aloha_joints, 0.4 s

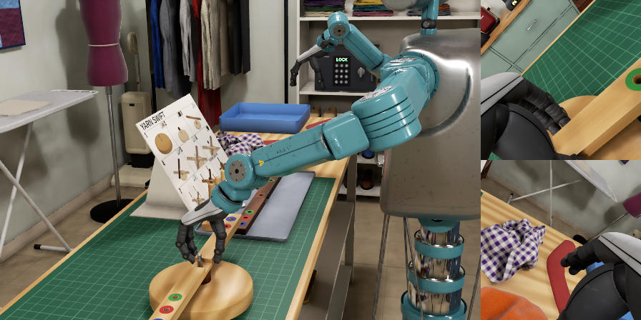R joints 57 50 -22 116 47 -107 42, 505 -335 276, 0 0 -100, 98 -20 0, 96, tips 15 -12 123, 21 106 124, 4 106 125. L joints 89 102 -108 103 68 -30 27, 382 568 79, 0 1 -100, -98 -21 0, 32, tips 15 -17 125, 22 -63 126, 5 -64 126. Torso joints 321. Base. Camera -202 1489 624, 45 -84 -30, -89 -46 -3
[1.547, 1.776, -1.885, 1.800, 1.182, -0.517, 0.465, 0.33, 0.015, -0.017, 0.125, 0.022, -0.063, 0.126, 0.005, -0.064, 0.126, 0.993, 0.875, -0.380, 2.023, 0.826, -1.863, 0.738, 1.00, 0.015, -0.012, 0.123, 0.021, 0.106, 0.124, 0.004, 0.106, 0.125, 0.321, 0.000, 0.000, 0.000]

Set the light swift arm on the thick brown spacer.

[1.566, 1.814, -1.786, 1.879, 1.205, -0.643, 0.459, 0.40, 0.015, -0.013, 0.125, 0.022, -0.067, 0.126, 0.005, -0.068, 0.126, 0.993, 0.874, -0.380, 2.023, 0.826, -1.862, 0.738, 1.00, 0.015, -0.012, 0.123, 0.021, 0.106, 0.124, 0.004, 0.106, 0.125, 0.321, 0.000, 0.000, 0.000]
